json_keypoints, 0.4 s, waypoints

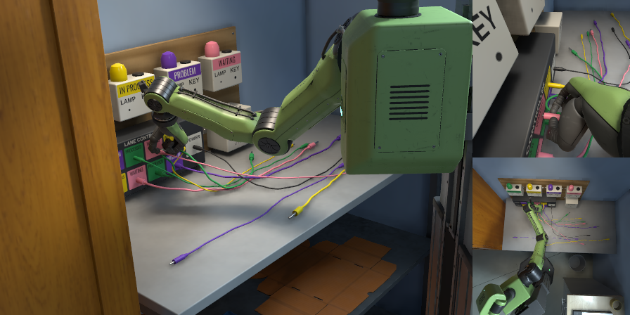R 567 -503 923, 57 -11 -82, -65 -66 -36, 0, tips 14 37 106, 18 56 109, 7 45 63, -10 43 56. Base. Camera 212 913 1455, 10 -93 -36, -100 -8 -6
{"arm": {"points": [499.4, -489.2, 1021.4, 573.8, -495.9, 927.0, 560.8, -509.2, 919.7], "thumb": [13.6, 36.9, 105.7], "index": [18.5, 55.9, 108.7], "middle": [6.6, 44.9, 63.2], "ring": [-10.3, 43.1, 55.9]}, "base": [0.0, 0.0, 0.000]}

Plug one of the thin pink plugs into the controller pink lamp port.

{"arm": {"points": [508.0, -497.6, 1020.7, 583.6, -504.1, 927.2, 570.6, -517.3, 919.7], "thumb": [21.0, 60.3, 89.0], "index": [24.1, 33.4, 90.8], "middle": [6.6, 45.1, 63.6], "ring": [-10.3, 43.2, 55.8]}, "base": [0.1, 0.0, 0.000]}
